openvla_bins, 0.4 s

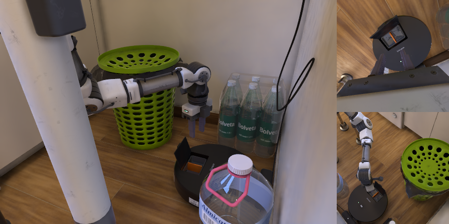R 105 70 902, 4 87 48, 72 -36 59, 42. Camera 745, -4 -87 -49

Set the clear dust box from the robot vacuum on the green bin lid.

127 150 147 126 72 97 97
